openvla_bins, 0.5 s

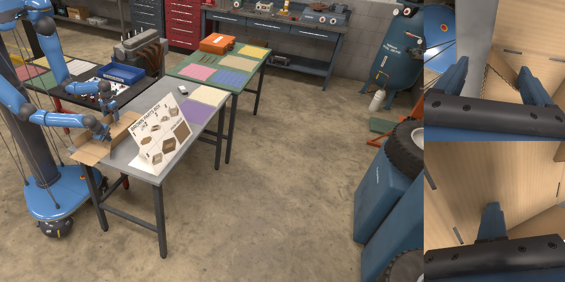R -615 -8 1678, 15 42 90, 35 -87 35, 0. L -647 -153 1796, -4 78 62, 92 27 -28, 81. Base. Camera 1093, 6 -78 -62

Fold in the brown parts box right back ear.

128 128 128 128 128 128 0 124 134 120 128 127 128 80 128 128 128
